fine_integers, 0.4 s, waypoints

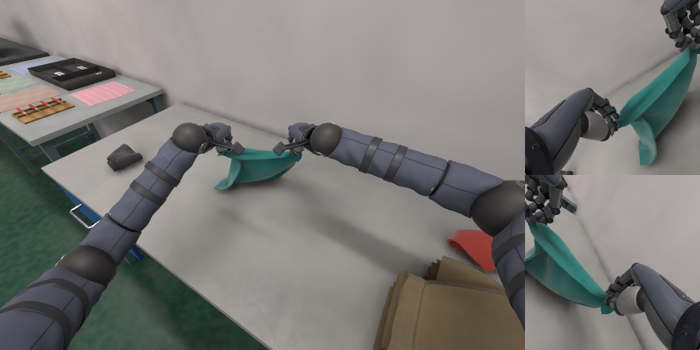R 715 -100 970, 37 1 -93, 90 24 36, 0, tips 16 39 125, 20 54 126, 4 53 126, -12 47 122, -28 49 110. L 715 115 971, 37 -1 -93, -90 25 -36, 1, tips 14 -41 123, 21 -57 126, 4 -56 126, -12 -50 122, -27 -52 109. Base. Head 0 42. Camera 134 0 1388, 74 0 -67, 0 -100 0
71515,-9967,97041,17354,22318,3436,12,1609,3850,12478,2008,5399,12643,357,5326,12583,-1233,4696,12162,-2799,4928,10958,71505,11526,97075,-17356,22317,-3403,55,1428,-4112,12342,2098,-5744,12550,387,-5590,12552,-1219,-5017,12165,-2713,-5237,10876,0,0,0,-5,7315

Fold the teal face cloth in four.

69370,-10117,96569,17557,22454,3083,0,1652,5570,11843,1976,4138,12165,390,4775,12279,-1228,4763,12194,-2790,4925,10959,69349,11758,96587,-17589,22505,-3165,0,1704,-5340,11821,2031,-4802,12267,419,-5124,12330,-1220,-5012,12167,-2702,-5236,10877,0,0,3,-12,7321
